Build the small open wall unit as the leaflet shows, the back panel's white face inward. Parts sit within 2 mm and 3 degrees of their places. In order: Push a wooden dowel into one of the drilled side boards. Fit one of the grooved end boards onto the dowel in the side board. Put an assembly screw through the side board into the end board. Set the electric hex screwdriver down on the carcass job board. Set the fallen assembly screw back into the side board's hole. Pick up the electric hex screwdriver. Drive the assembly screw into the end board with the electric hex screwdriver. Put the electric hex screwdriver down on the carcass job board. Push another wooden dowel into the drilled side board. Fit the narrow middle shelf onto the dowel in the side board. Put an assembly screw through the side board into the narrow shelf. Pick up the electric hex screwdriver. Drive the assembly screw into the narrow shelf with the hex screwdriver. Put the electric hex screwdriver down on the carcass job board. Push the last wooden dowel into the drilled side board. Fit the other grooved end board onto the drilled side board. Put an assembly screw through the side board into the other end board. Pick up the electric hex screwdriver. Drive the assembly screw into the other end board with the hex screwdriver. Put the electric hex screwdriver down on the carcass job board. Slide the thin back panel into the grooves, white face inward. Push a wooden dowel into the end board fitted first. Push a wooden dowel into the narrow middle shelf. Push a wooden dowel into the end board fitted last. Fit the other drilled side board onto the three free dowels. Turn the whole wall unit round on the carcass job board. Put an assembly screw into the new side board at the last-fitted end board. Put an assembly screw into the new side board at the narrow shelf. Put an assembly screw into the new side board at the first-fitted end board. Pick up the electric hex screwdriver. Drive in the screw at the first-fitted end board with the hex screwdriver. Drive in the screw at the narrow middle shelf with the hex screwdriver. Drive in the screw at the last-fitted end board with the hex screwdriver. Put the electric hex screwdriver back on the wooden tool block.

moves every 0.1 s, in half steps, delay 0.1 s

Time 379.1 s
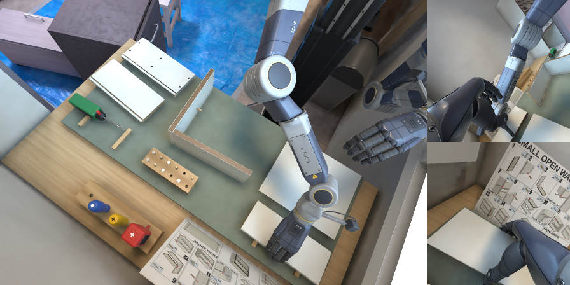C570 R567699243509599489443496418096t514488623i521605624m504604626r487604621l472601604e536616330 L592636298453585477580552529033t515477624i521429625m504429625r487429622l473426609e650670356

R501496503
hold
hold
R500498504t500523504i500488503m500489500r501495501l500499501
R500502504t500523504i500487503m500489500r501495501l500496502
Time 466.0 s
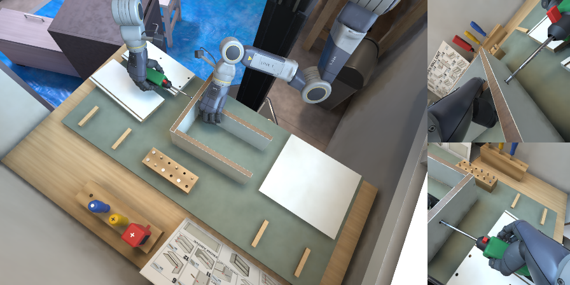C570 R461684373543588520455540420036t514518625i521568625m504569625r487569622l472568610e443622464 L508695347513599489555502584010t507467623i520442625m505442625r486443622l472443609e589667364

hold
R508500497
Lm501513493
hold
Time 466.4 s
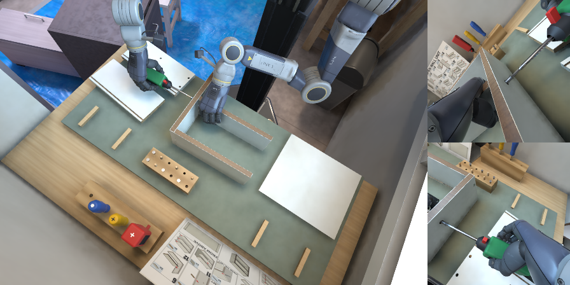C570 R461684373543588520456540420036t514518624i521568625m504569625r487569621l472567609e443622464 L508695347513599490555502584010t507467623i520443625m504442625r486443622l472443609e589667364

hold
R508500497
hold
hold
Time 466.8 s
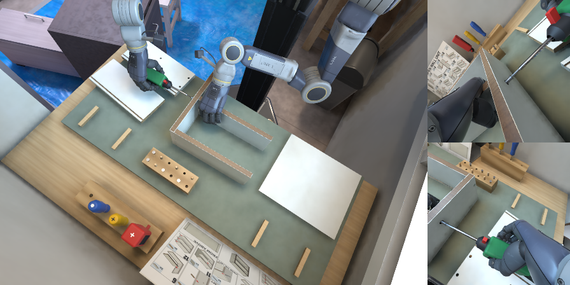C570 R461684373543588520456540420036t514518624i521568625m504569625r487569621l472567609e443622464 L508695347513599490555502584010t507467623i520443625m504443625r486443622l472443609e589667364

hold
hold
hold
hold
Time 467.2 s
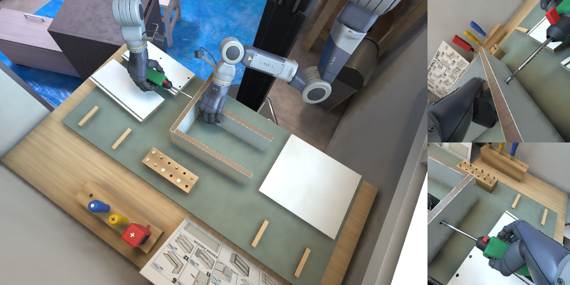C570 R461684373543588520456540420036t514518624i521568625m504569625r487569621l472567609e443622464 L508695347513599490555502584010t507467623i520443625m504443625r486443622l472443609e589667364

hold
hold
hold
R508500497
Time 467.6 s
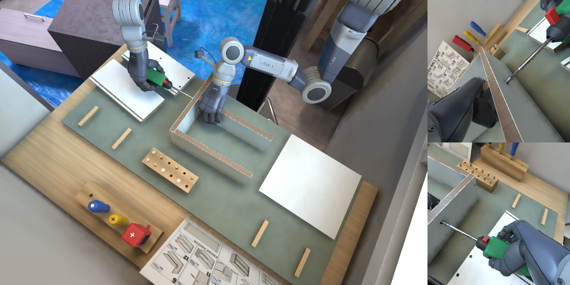C570 R462684373543588521456541420036t515518624i521568625m504569625r487569621l472567609e443622463 L508695347513599489555502583010t507467623i520443625m504442625r486443622l472443609e589667364

hold
hold
hold
hold
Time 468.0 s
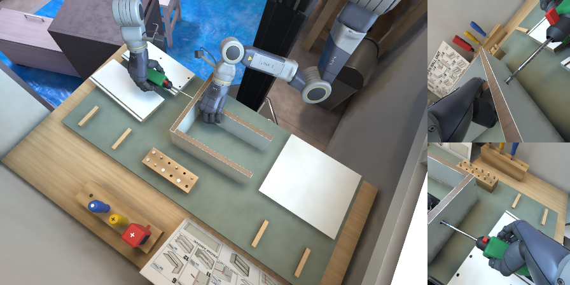C570 R462684373543588521456540420036t514518624i521568625m504569625r487569621l472567609e442622463 L508695347513599489555502584010t507467623i520443625m504443625r486443622l472443609e589667364

hold
hold
hold
R510500498
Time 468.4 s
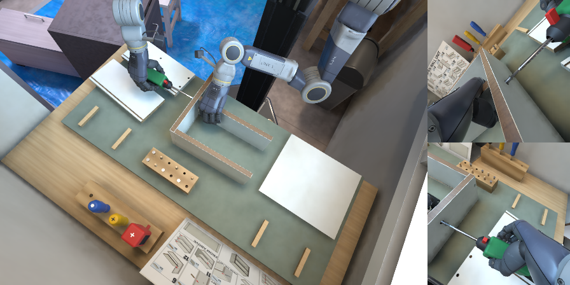C570 R462684373543588520456540420036t514518624i521568625m504569625r487569621l472567609e443622463 L508695347513599490555502584010t507467623i520443625m504443625r486443622l472443609e589667364

Rm500488497r500494499l502497500
hold
Li499525487m501512494l500502499
hold
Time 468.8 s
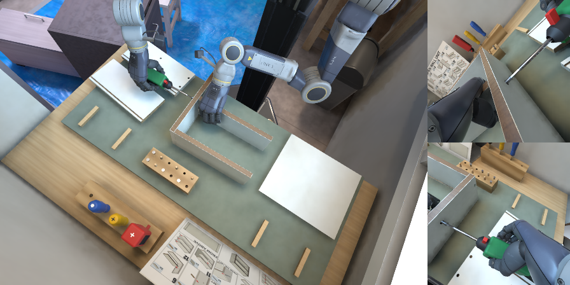C570 R462684373543588520455540420036t514518624i521568625m503569625r487569622l472567609e443622464 L508695347513599490555502584010t507467623i520443625m505442625r486443622l472443609e589667364

R509500496
hold
R510498498 Lm499511495
hold
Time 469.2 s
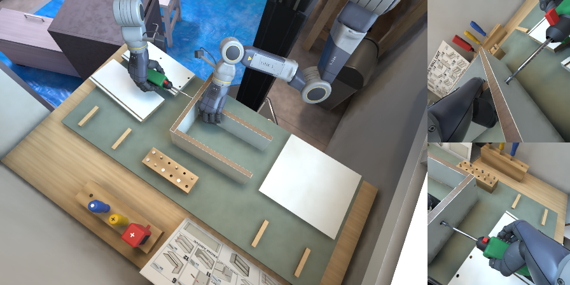C570 R462684372543588520455540420036t514518624i521568625m503569625r487569622l472568610e443622463 L508695347513599490555502584010t507467623i521443625m506442625r486443622l472443609e589667364

R510500498
R511500497t511551476r501493498l500497499 Lm500512494r502507497l501503500
hold
L494506508
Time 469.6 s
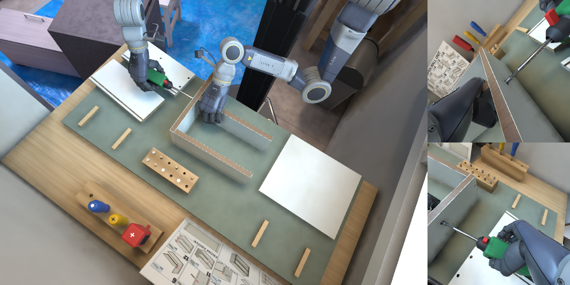C570 R462684372542588520455540420036t514518624i520568625m503569625r487569621l472567609e443622463 L508695347513599489555502584010t507467623i521443625m505442625r486443622l472443610e589667364

hold
hold
hold
hold
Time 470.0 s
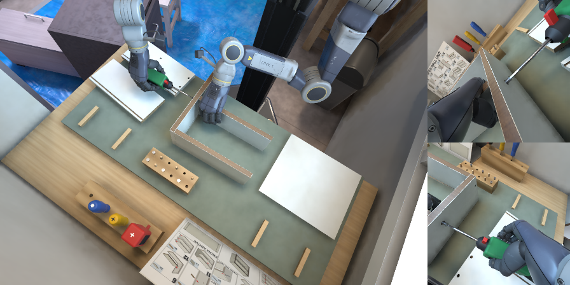C570 R462684372542588520455540420036t514517624i520568625m503569625r487569621l472567609e443622463 L508695347513599489555502584010t507467623i521443625m505442625r486443622l472443610e589667365

R511500497
hold
hold
hold
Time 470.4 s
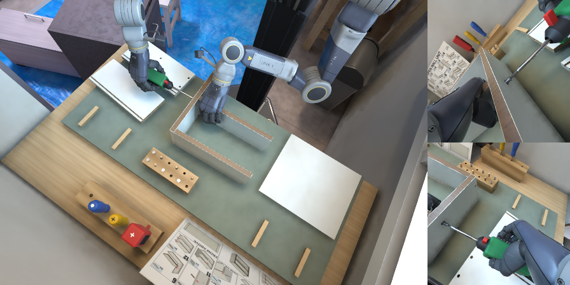C570 R462684372542588520455540420036t514517624i520568625m503569625r487569621l472567609e443623463 L508695347513599489555502584010t507467623i521443625m505442625r486443622l472443610e589667365

hold
hold
hold
R510500498
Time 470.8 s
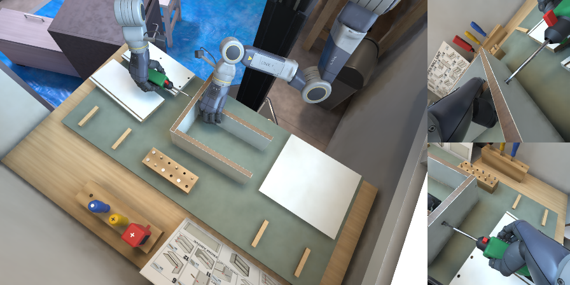C570 R462684372542588520455540420036t514517624i521568625m503569625r487569621l472567609e443623463 L508695347513599489555502584010t507467623i521443625m505442625r486443622l472443610e589667365

hold
hold
hold
R511500497
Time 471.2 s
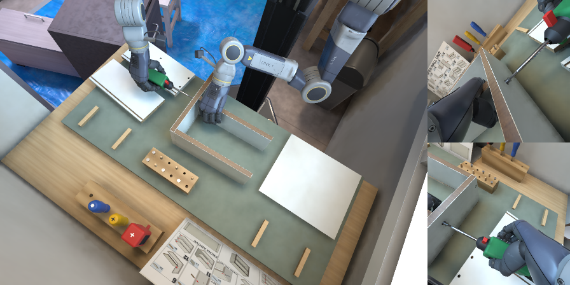C570 R463684372542588520455540420036t514517624i521568625m503569625r487569621l472567609e443623463 L508695347513599489555502583010t507467623i521443625m505442625r486443622l472443610e589667364

hold
hold
hold
Lt513452471l502503499
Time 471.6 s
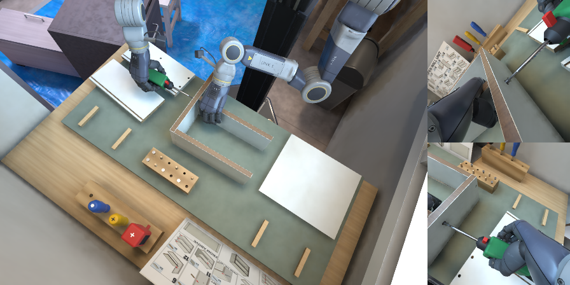C570 R463684372543588520455540420036t514518624i520568625m503569625r487569621l471567609e442623463 L508695347513599489555502584010t507467623i521443625m505442625r486443622l472443610e589667365

hold
hold
hold
R511500497
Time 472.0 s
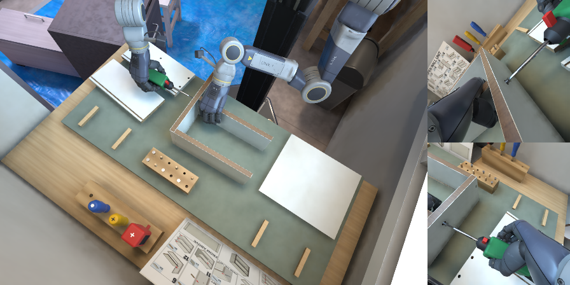C570 R463684372542588520455540420036t514517624i520568625m503569625r487569621l472567609e442623463 L508695347513599489555502583010t507467623i521443625m505442625r486443622l472443610e589667365

hold
hold
hold
Ri500477492r500494499
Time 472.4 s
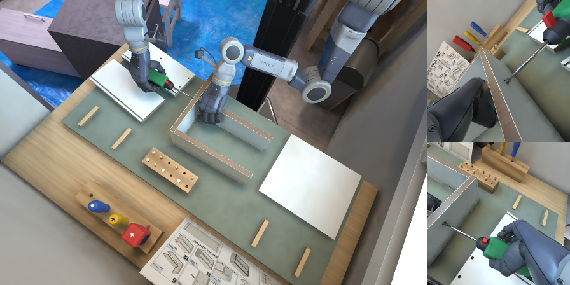C570 R463684372542588520455539420036t514517624i520568625m503569625r487569621l472567609e442623463 L508695347513599489555502583010t507467623i521443625m505442625r486443622l472443610e589667364

hold
hold
R510500498
hold
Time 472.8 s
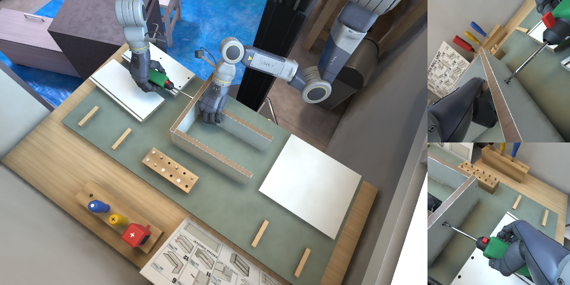C570 R463684372542589520455539420036t514517624i521568625m503569625r487569622l472567609e442623463 L508695347513599489555502583010t507467623i521443625m505442625r486443622l472443610e589667364

R511500497
hold
hold
R512500499
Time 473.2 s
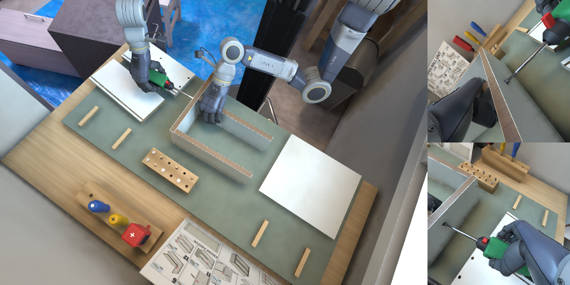C570 R463684372542589520455539420036t514517624i521568625m503569625r487569622l472567609e442623463 L508695347513599489555502583010t507467623i521443625m505442625r486443622l472443610e589667364

hold
hold
R511500497
hold
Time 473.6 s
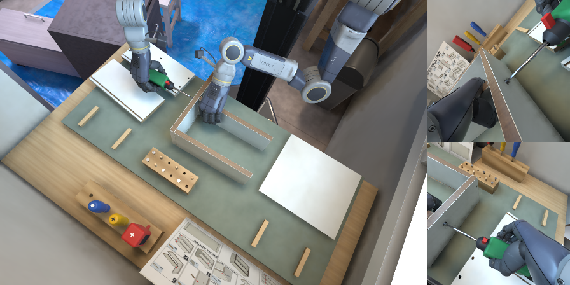C570 R463684372542589520455539420036t514517624i521568625m503569625r487569622l472567609e442623463 L508695347513599489555502583010t507467623i521443625m505442625r486443622l472443610e589667364

hold
hold
hold
hold
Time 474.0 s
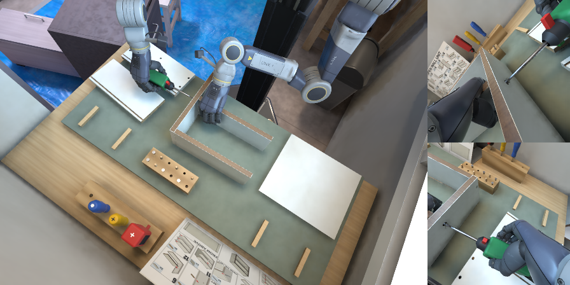C570 R463684372542589520455539420036t514517624i521568625m503569625r487569622l472567609e442623463 L508695347513599489555502583010t507467623i521443625m505442625r486443622l472443610e589667364

hold
hold
hold
hold
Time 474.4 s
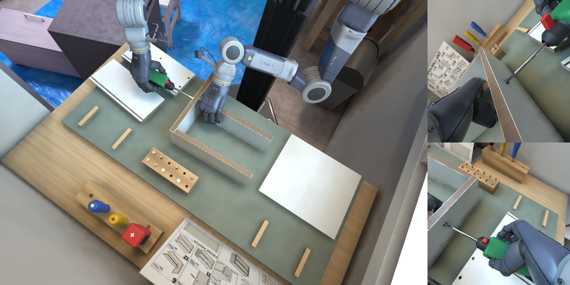C570 R464684371542589520455539420036t514517624i521568625m503569625r487569622l472567609e442623463 L508695347513599489555502583010t507467623i521443625m505442625r486443622l472443610e589667364

R510502498
Lt513452470r501506498l501504499
R510500498
hold
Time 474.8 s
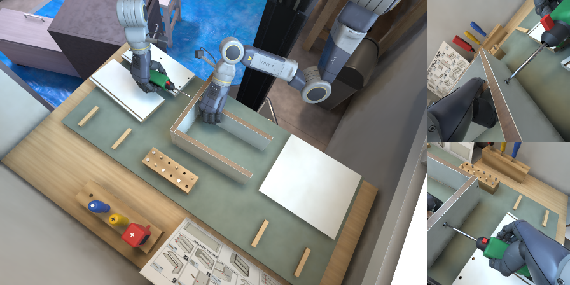C570 R464684371542589520455539420036t514517624i522568625m503569625r487569622l472567609e443623462 L508695347513599489555502583010t507467623i521443625m505442625r486443622l472443610e589667364

R510500498
hold
R510500498
R511500497
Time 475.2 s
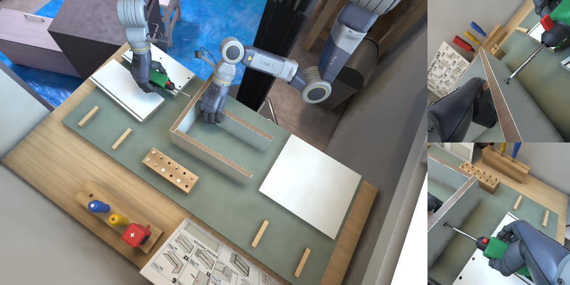C570 R464684371542589519455539420036t514517624i522568625m503569625r487569622l472567609e443623462 L508695347513599489555502583010t507467623i521443625m505442625r486443622l472443610e589667364

hold
R512500499
hold
R513500498
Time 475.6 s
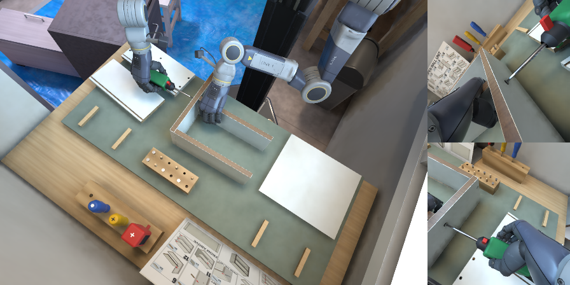C570 R464684371542589519455539420036t514517624i521568625m503569625r487569622l472567609e443623462 L508695347513599489555502583010t507467623i521443625m505442625r486443622l472443610e589667364

hold
hold
hold
R513502498
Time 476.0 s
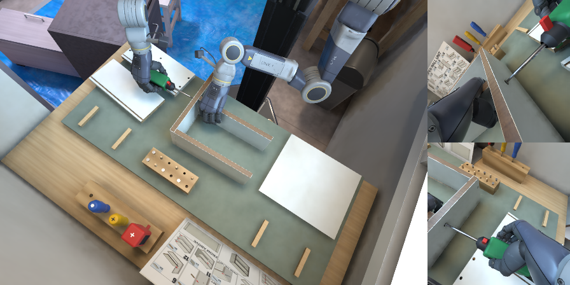C570 R464684371542589519455539420037t514517624i521568625m503569625r487569622l472567609e442623462 L508695347513599489555502583010t507467623i521443625m505442625r486443622l472443610e589667365

hold
R513500498
hold
R513500498
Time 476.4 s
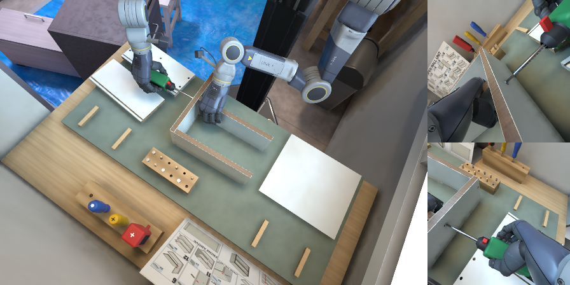C570 R464684371542589519455539420037t514517624i521568625m503569625r487569622l472567609e443623462 L508695347513599489555502583010t507467623i521443625m505442625r486443622l472443610e589667365

hold
R514500496
hold
hold
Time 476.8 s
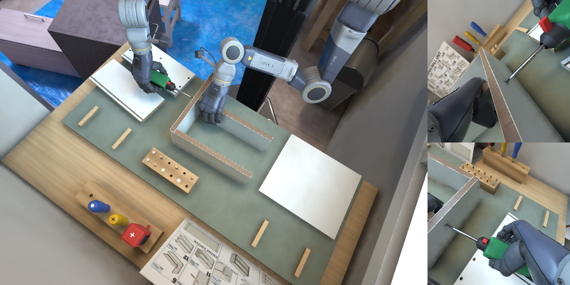C570 R464684371542589519455539419037t514517624i521568625m503569625r487569622l472567609e442623462 L508695347513599489555502583010t507467623i521443625m505442625r486443622l472443610e589667365

hold
hold
hold
hold
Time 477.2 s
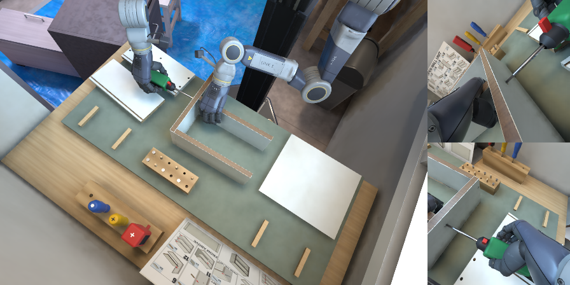C570 R464684371542589519455539419037t514517624i521568625m503569625r487569622l472567609e442623462 L508695347513598489555502583010t507467623i521443625m505442625r486443622l472443610e589667364

hold
Rr501493498l500498500
hold
hold
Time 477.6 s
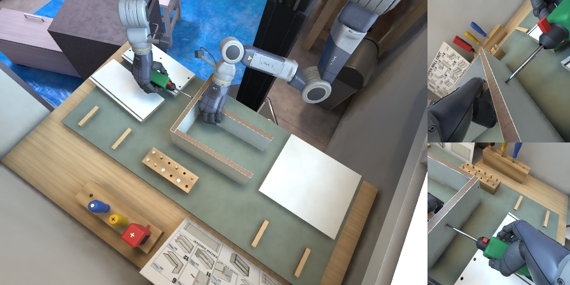C570 R465684371542589520455539420036t514517624i521568625m503569625r487569622l471568609e442623462 L508695347513598488555502583010t507467623i521443625m505442625r486443622l472443610e589667364

R513500498
hold
hold
hold
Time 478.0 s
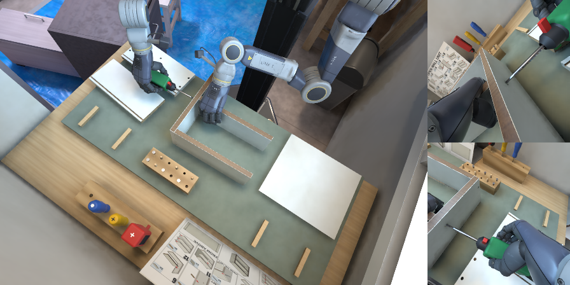C570 R465684371542588520455539420036t515518624i521568625m503569626r487569621l471568609e442623462 L508695347513598488555502583010t507467623i521443625m505442625r486443622l472443610e589667364

hold
hold
hold
R513502498 Lt514452471r501507497l502503498
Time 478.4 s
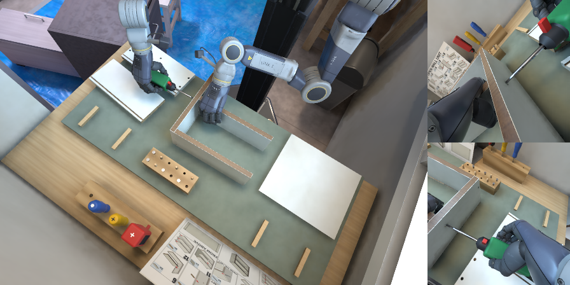C570 R465684371542589519455538419037t514517624i522568625m503569625r487570621l472568609e442623462 L508695347513598488555502583010t507467623i521443625m505442625r486443622l472443610e589667364

hold
Ll502504498
hold
R513500498
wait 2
R509500500501500498500
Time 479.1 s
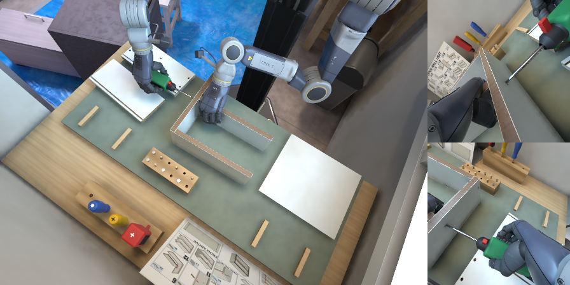C570 R465684371541589519455538419037t514517624i522568625m503569625r487570621l471568609e443623462 L508695347513598488555502583010t507467623i521443625m505442625r486443622l472443609e589667365

R508500502494500503500 L492504507
R504500505489500503500 L492504507500500500500
R500500504488500505500e504502509 L492502507
R500500504493502505500i498477492m501487495l501497500
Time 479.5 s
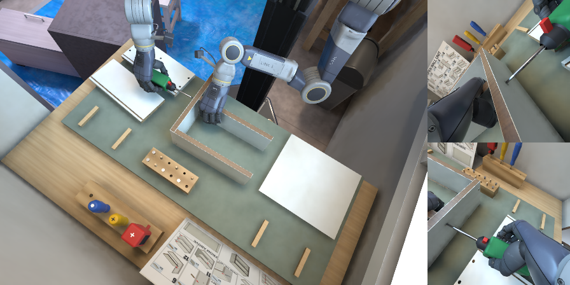C570 R465684371536593511453528416036t516518624i522569625m503570626r487570622l472568609e445624468 L508695347514598489555501584010t507467623i521442625m505442625r486443622l472443609e588666364

R498500504
R493500505500502500500
R485500508
R474502516
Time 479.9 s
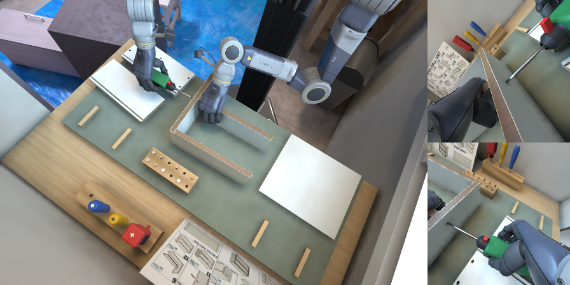C570 R464684372535593509454526415036t517519624i520569625m504570626r487569622l472568610e446624469 L508695347513599489555502584010t508467623i521442625m505442625r486443622l473443609e588666364

R466502518
R479500514t502547477i501471490m501485494l500498500 Lt513451470l501503499
R492500507
R497500505t497544478i501468489
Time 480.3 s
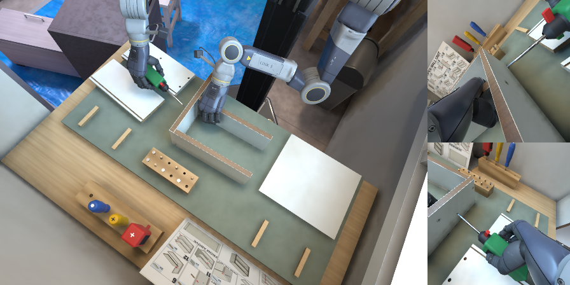C570 R460684374535593509452526416034t525523623i520573626m503570626r487566621l472565609e446623472 L508695347514598489555502584010t508467623i521442625m505442625r486443622l473443609e588666364

Rt496545478l500501500
R498500504t495542481i500473492m501486495r501496499
Rt493538484i500475493m501487495
Rt492535487i500477494r501496499
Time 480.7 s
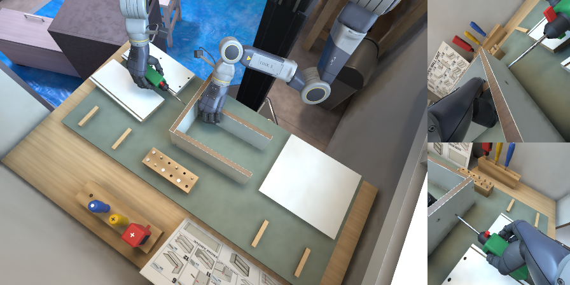C570 R459684374535593509452526416035t522523623i520573626m503571626r487568622l472566609e446623472 L508695347514598489555502584010t508467623i521442625m505442625r486443622l473443609e588666364

Rt492532488m502487495
Rt493531489l501499500
Rt494530489i501479494m501488495l501498499
Rt495530490i501481495m500489496r500495499l501497499
